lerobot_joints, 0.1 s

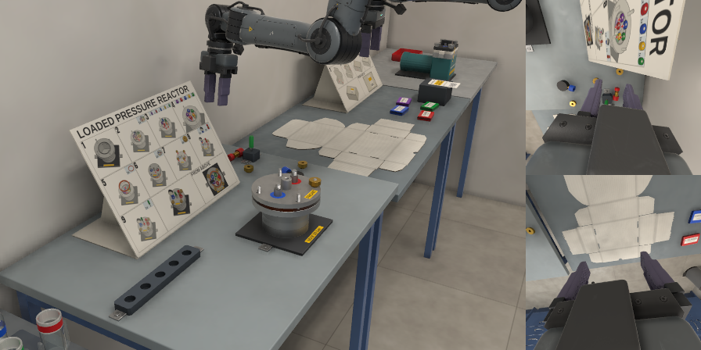R joints -40 12 -7 138 31 -98 -18, 200 -270 1099, 0 0 -100, 0 -100 0, 94. L joints 8 8 -18 90 -2 -98 93, 461 214 1033, 0 18 -98, 97 -25 -4, 40. Torso joints 726. Base. Camera -324 1457 1510, 41 -80 -43, -89 -46 1
{"right_j1.pos": -40.2, "right_j2.pos": 11.7, "right_j3.pos": -7.3, "right_j4.pos": 138.1, "right_j5.pos": 31.4, "right_j6.pos": -97.9, "right_j7.pos": -17.9, "right_grip.pos": 100, "left_j1.pos": 7.6, "left_j2.pos": 7.8, "left_j3.pos": -17.6, "left_j4.pos": 90.0, "left_j5.pos": -2.0, "left_j6.pos": -97.7, "left_j7.pos": 93.3, "left_grip.pos": 43, "t1.pos": 726.4, "forward.pos": 0.0, "left.pos": 0.0, "turn_left.pos": 0.0}

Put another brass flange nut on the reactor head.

{"right_j1.pos": -40.2, "right_j2.pos": 11.7, "right_j3.pos": -7.4, "right_j4.pos": 138.2, "right_j5.pos": 31.4, "right_j6.pos": -97.9, "right_j7.pos": -18.0, "right_grip.pos": 100, "left_j1.pos": 10.4, "left_j2.pos": 7.3, "left_j3.pos": -21.9, "left_j4.pos": 81.2, "left_j5.pos": 4.4, "left_j6.pos": -91.8, "left_j7.pos": 102.7, "left_grip.pos": 43, "t1.pos": 726.4, "forward.pos": 0.0, "left.pos": 0.0, "turn_left.pos": 0.0}
